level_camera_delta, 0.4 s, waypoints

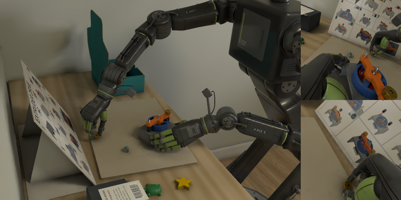R -158 704 1028, 0 100 0, -67 0 -74, 5, tips 15 33 124, 15 62 125, 7 43 72, -10 40 64, -21 39 58. L 81 681 1025, -62 54 57, 68 0 73, 96, tips 16 15 121, 22 -111 120, 5 -111 124, -12 -103 122, -28 -104 103. Base. Camera 1529, 2 48 88, 100 -5 0

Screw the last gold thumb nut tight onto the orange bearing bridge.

R502483499500496500495t501509498i501492498m500500496r500500496l500500496 L500500499500500500500t498489502i497514504m500512501r501501501
